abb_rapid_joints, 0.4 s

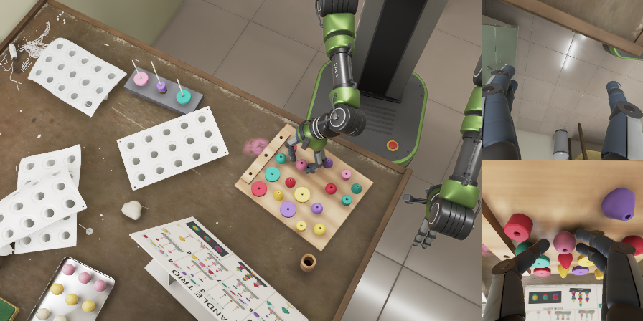R joints -17 6 79 -44 -94 -48, 536 -187 29, 34 -10 -93, 28 96 0, 37, tips 0 -28 145, 12 27 146, -12 27 147. L joints -5 46 30 4 -116 6, 627 164 94, 0 0 -100, -100 0 0, 126, tips 0 75 145, 12 -74 147, -12 -74 147. Torso joints 691. Camera 1074 -136 1357, -35 -16 -92, -28 96 -6
T_ROB_R: MoveAbsJ [-17.4,6.1,79.3,-43.5,-94.2,-48.2], vmax, fine, tool0;
T_ROB_R: g_MoveTo 37.3;
T_ROB_R: Set_thumb [0.0,-27.8,145.3];
T_ROB_R: Set_index [11.5,26.7,146.2];
T_ROB_R: Set_middle [-11.5,26.5,146.6];
T_ROB_L: MoveAbsJ [-5.3,45.7,30.3,3.9,-115.7,5.9], vmax, fine, tool0;
T_ROB_L: g_MoveTo 126.1;
T_ROB_L: Set_thumb [0.0,75.2,145.4];
T_ROB_L: Set_index [11.5,-74.1,146.5];
T_ROB_L: Set_middle [-11.5,-74.1,146.5];
Set_torso [690.8];

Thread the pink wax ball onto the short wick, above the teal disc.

T_ROB_R: g_MoveTo 26.4;
T_ROB_R: Set_thumb [0.0,-22.5,145.3];
T_ROB_R: Set_index [11.5,17.3,146.4];
T_ROB_R: Set_middle [-11.5,21.5,146.7];
